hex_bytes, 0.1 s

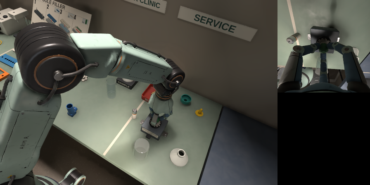R 125 623 416, 0 100 0, 59 0 -81, 21, tips 0 -19 145, 16 9 145, -17 8 146. Base. Camera 1526, 6 75 66, 100 -8 0

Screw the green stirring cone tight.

8008008008007FF9A0F45800800800800800800800800800800800800
